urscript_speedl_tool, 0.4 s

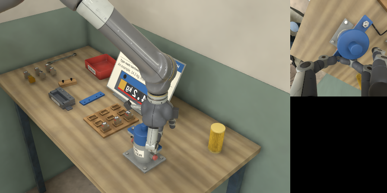R 36 716 792, 0 100 0, 28 0 96, 6, tips 0 -16 158, 30 106 171, 0 13 160, -30 107 169. Base. Camera 818, 0 56 83, 100 0 0

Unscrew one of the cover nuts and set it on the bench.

speedl(in_tool([0.000, -0.004, 0.000, -0.01, 0.01, 1.99]), a=5)
rq_move(249)
set_thumb([0.000, 0.015, 0.000])
set_index([0.000, 0.046, -0.036])
set_middle([0.000, 0.000, 0.000])
set_ring([0.000, 0.039, -0.029])
set_base([0.000, 0.000, 0.000])
